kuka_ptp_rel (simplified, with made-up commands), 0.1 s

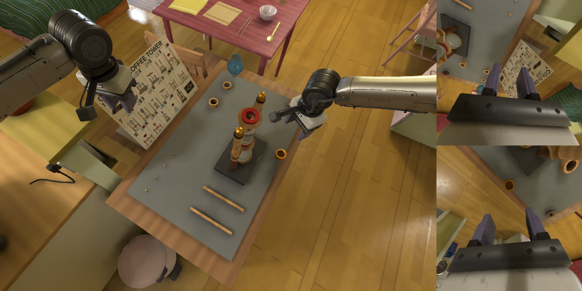R joints 98 56 -123 102 -91 63 124, 499 -344 264, 0 0 -100, 98 19 0, 58. L joints 92 27 -89 82 91 -92 -155, 600 129 417, 0 0 -100, 49 87 0, 33. Torso joints 750. Base. Head -15 63. Camera 221 -16 839, 43 -11 -89, -25 -97 0

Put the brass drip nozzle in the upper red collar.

R: PTP_REL {A1 -2.32, A2 -1.43, A3 -1.22, A4 -2.03, A5 -0.85, A6 -3.00, A7 0.12}
L: PTP_REL {A1 0.67, A2 -0.02, A3 -0.62, A4 -0.06, A5 0.63, A6 0.23, A7 -0.04}
SET_torso({t1 -2.7})
